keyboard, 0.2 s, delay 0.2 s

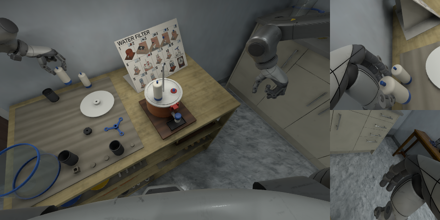R 420 460 405, 0 100 -1, 91 0 -42, 42, tips 14 22 134, 26 79 135, 7 80 135, -11 44 71. L -544 485 578, -1 100 0, -60 0 -80, 31, tips 14 -26 134, 26 -73 135, 7 -73 135, -11 -47 60. Base. Head -6 55. Camera 665, 0 83 56, 100 0 0

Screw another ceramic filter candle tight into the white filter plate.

L> d45 r25 s8 q4 x15
